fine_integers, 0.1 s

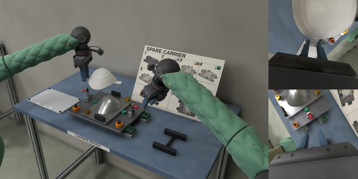R 805 27 152, 11 46 -88, 96 -27 -2, 32. L 824 402 163, 0 0 -100, -93 -37 0, 25. Base. Camera 12 -466 726, 72 51 -48, 57 -82 -1
80542,2692,15207,-22147,-16772,-5462,3175,82410,40165,16315,-25984,17606,-30,2500,0,0,0

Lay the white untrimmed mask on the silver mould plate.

81344,3582,14919,-20925,-17812,-5364,3175,82062,37540,16504,-24363,19814,-28,1907,-1,1,-4
